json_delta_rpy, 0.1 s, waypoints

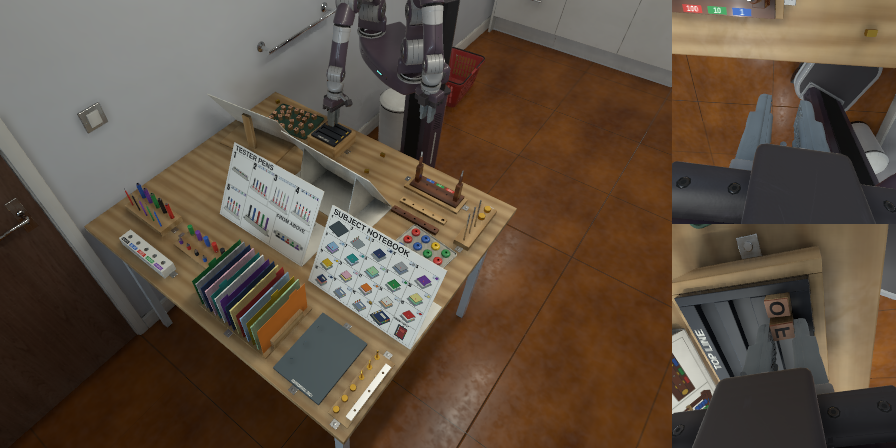R 381 94 91, 12 7 -99, -88 -45 -14, 19. L 138 431 269, -1 0 -100, 35 -94 -1, 23. Base. Camera 1013 1646 1420, -24 -59 -77, -91 41 -3

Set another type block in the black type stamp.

{"right": {"position": {"x": 2.6, "y": 1.0, "z": -6.0}, "rotation": {"roll": -3.3, "pitch": 6.6, "yaw": 0.1}, "grip": 0.14}, "left": {"position": {"x": 0.3, "y": -0.5, "z": 0.2}}, "base": {"forward": 0.3, "left": -0.3, "turn_left": 0.0}}
